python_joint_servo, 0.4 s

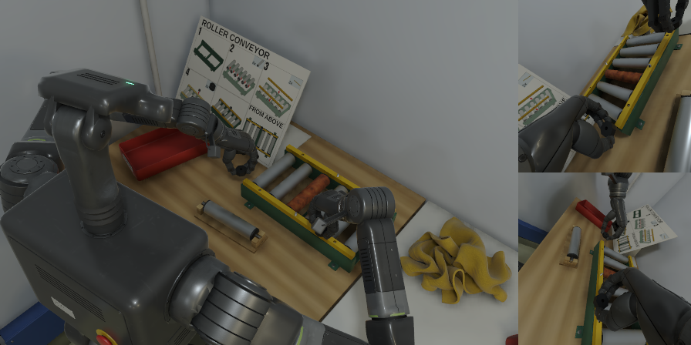R joints 32 48 -20 120 75 -84 -17, 406 -202 115, 1 0 -100, 49 87 1, 19, tips 15 30 124, 24 66 125, 7 63 125, -10 43 56, -22 42 51. L joints 79 42 -85 111 57 -58 36, 478 75 92, 0 0 -100, -78 62 0, 20, tips 15 -29 124, 24 -65 126, 6 -62 124, -10 -43 55, -22 -42 51. Torso joints 276. Base. Camera -247 -435 1026, 58 36 -73, 54 -84 1
right.servo_j([0.559, 0.833, -0.345, 2.089, 1.306, -1.470, -0.305])
right.gripper.move(0.019)
right.move_thumb(0.015, 0.030, 0.124)
right.move_index(0.024, 0.066, 0.125)
right.move_middle(0.007, 0.063, 0.125)
right.move_ring(-0.010, 0.043, 0.056)
right.move_little(-0.022, 0.042, 0.051)
left.servo_j([1.374, 0.729, -1.479, 1.937, 1.003, -1.020, 0.636])
left.gripper.move(0.020)
left.move_thumb(0.015, -0.029, 0.124)
left.move_index(0.024, -0.065, 0.126)
left.move_middle(0.006, -0.062, 0.124)
left.move_ring(-0.010, -0.043, 0.055)
left.move_little(-0.022, -0.042, 0.051)
torso.move(0.276)
base.move(0.000, 0.000, 0.000)

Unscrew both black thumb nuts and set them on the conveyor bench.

right.servo_j([0.070, 1.051, -0.073, 2.322, 1.359, -1.269, -0.345])
right.gripper.move(0.005)
right.move_thumb(0.019, 0.057, 0.113)
right.move_index(0.022, 0.052, 0.120)
right.move_middle(0.006, 0.050, 0.119)
right.move_little(-0.021, 0.042, 0.051)
left.servo_j([1.307, 0.839, -1.508, 1.882, 1.032, -0.876, 0.478])
left.gripper.move(0.005)
left.move_thumb(0.018, -0.050, 0.117)
left.move_index(0.022, -0.051, 0.122)
left.move_middle(0.006, -0.055, 0.122)
left.move_ring(-0.011, -0.043, 0.056)
